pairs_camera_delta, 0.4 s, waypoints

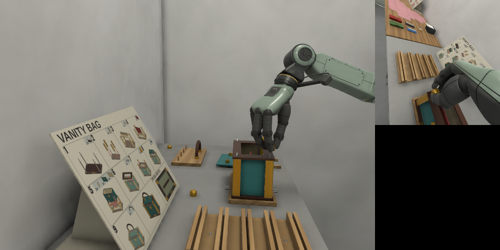R 233 52 796, 1 98 19, -84 11 -52, 11, tips 20 41 149, 31 71 150, 7 71 149, -14 52 67. Base. Camera 373, -1 -98 -18

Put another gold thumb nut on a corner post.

position x=-2 y=+0 z=-3 rotation rx=-0.3 ry=+0.0 rz=+0.4 grip=-11 thumb thumb_x=+2 thumb_y=+18 thumb_z=-6 index index_x=-2 index_y=-9 index_z=-3 middle middle_x=+0 middle_y=-7 middle_z=-3 ring ring_x=+0 ring_y=-1 ring_z=+0 | base forward=+0 left=+0 turn_left=+0.0
